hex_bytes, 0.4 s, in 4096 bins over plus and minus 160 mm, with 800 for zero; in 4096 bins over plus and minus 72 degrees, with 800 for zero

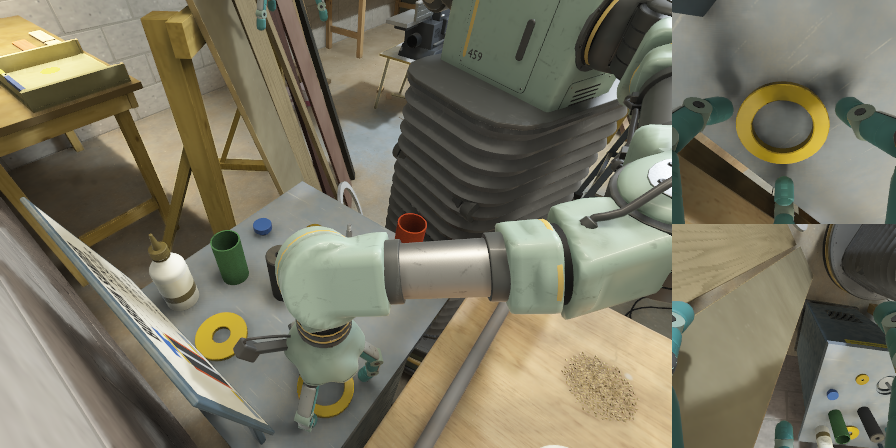R -107 217 862, 0 100 0, 48 0 -88, 142, tips 0 -82 147, 71 41 147, -71 41 147. L -8 497 193, 1 100 -1, -62 1 78, 89, tips 0 53 147, 45 -26 147, -45 -26 147. Base. Camera 523, 1 71 71, 100 -1 0

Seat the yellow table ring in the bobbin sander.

8008008008008008000008008008008008008008008008008017FE8718008008005FC800800800800800800800800800800800800
